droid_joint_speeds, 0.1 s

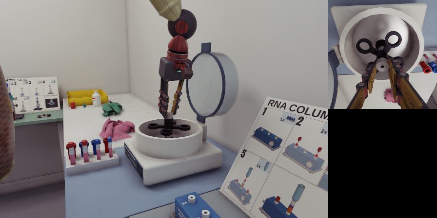R joints 26 33 51 58 26 45 -120, 631 -196 1020, 8 30 -95, -97 25 0, 28. Torso joints 484. Base. Camera 150 -755 1204, 61 75 -24, 77 -63 -1

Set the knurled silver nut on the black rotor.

[-0.08, -0.08, 0.03, 0.07, -0.21, -0.15, 0.04, 0.70, 0.000, 0.000, 0.000, 0.00]
